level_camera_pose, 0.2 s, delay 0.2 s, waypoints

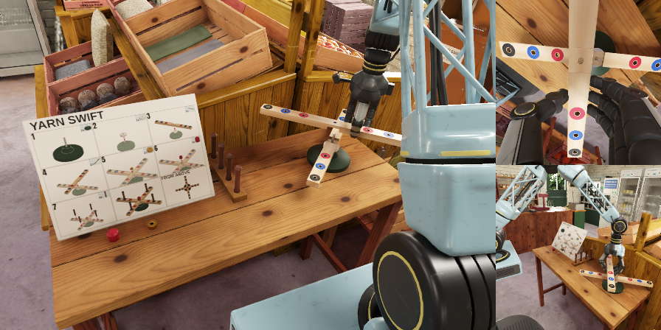R 360 528 887, 0 100 -1, 38 1 93, 30, tips 0 -28 175, 30 26 178, 0 26 177, -30 25 178. Base. Camera 705, 4 62 79, 100 -6 0
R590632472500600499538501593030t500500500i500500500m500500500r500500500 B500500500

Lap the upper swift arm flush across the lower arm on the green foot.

R592638473500600500540500592015t500525490i500487496m500487496r500488496
